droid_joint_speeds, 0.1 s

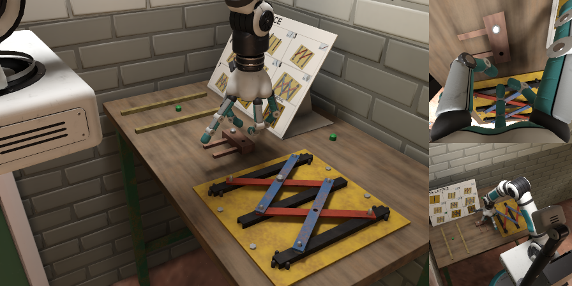R joints -9 44 109 -1 27 81, 549 76 70, 0 -1 -100, 33 -94 1, 26, tips 0 -21 132, 112 -36 129, 13 17 133, -12 17 132, -112 -36 129. Torso joints 770. Base. Camera 40 -538 512, 48 71 -52, 83 -56 0

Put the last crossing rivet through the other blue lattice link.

[-0.41, 0.23, -0.34, -0.01, 0.11, 0.76, 0.83, 0.000, 0.000, 0.000, 0.000, 0.000, 0.000, 0.000, 0.000, 0.000, 0.000, 0.000, 0.000, 0.000, 0.000, 0.000, 0.000, 0.000, 0.000, 0.00]
